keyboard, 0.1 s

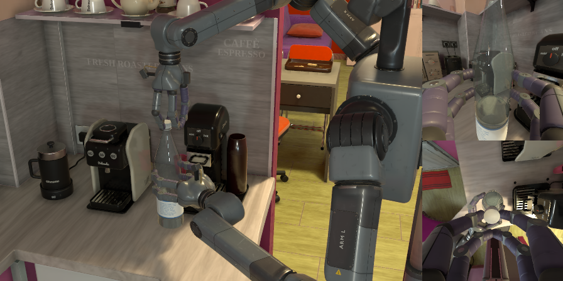R -114 558 1390, 0 100 0, 35 0 94, 24, tips 22 -23 175, 22 21 175, -22 6 174, -22 -6 174. L -131 727 1394, -62 0 78, 78 -1 62, 70, tips 22 45 175, 22 -45 176, -22 -45 176, -22 45 175. Camera 952, 0 40 91, 100 1 0

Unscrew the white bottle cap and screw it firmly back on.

R> w2 q5 x15 L> x15
